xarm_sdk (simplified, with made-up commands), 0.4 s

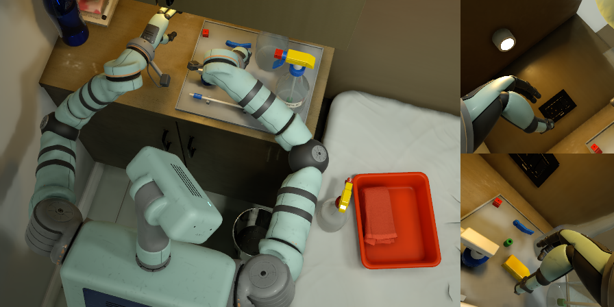R 671 -34 852, -2 -5 -100, 97 -23 -1, 61, tips 12 -4 105, 16 84 106, 3 55 98. L 681 123 995, 68 -24 -70, -71 3 -70, 44, tips 12 -11 105, 17 -68 105, 3 -68 105. Base. Camera 0 -189 2150, 33 8 -94, 26 -97 0
right.set_servo_cartesian([670.6, -33.8, 852.4, -179.5, 2.8, 76.8])
right.set_gripper_position(644)
right.move_thumb(12.4, -3.7, 105.0)
right.move_index(15.7, 84.5, 105.6)
right.move_middle(3.5, 55.5, 98.5)
left.set_servo_cartesian([680.6, 122.7, 994.7, -135.0, -8.5, -100.9])
left.set_gripper_position(464)
left.move_thumb(12.4, -11.3, 104.6)
left.move_index(17.3, -67.9, 105.0)
left.move_middle(3.3, -67.8, 105.1)
base.move(0.0, 0.0, 0.0)

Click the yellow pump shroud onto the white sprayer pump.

right.set_gripper_position(850)
right.move_thumb(12.5, -10.3, 103.3)
right.move_index(17.4, 88.6, 104.9)
right.move_middle(3.5, 89.8, 105.2)
left.set_servo_cartesian([680.6, 122.8, 994.7, -135.0, -8.5, -100.9])
left.set_gripper_position(471)
left.move_thumb(12.5, -11.1, 104.6)
base.move(0.0, -0.1, 0.0)
